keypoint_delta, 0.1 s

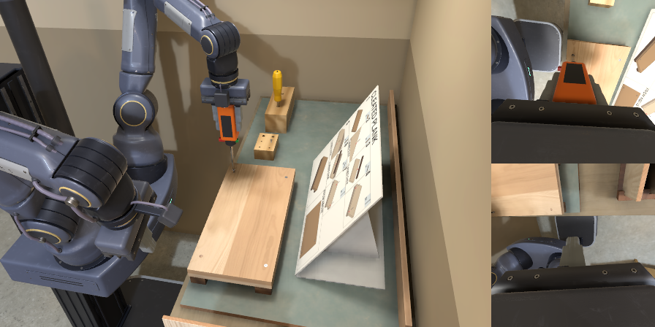R -196 537 479, 7 95 30, -22 31 -93, 0. L -75 581 907, 1 100 0, 98 -1 -21, 42. Base. Camera 798, -3 61 79, 100 6 0

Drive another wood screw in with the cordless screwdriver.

R500500500501498504499501496 L500508501487501501507500498 B500500500
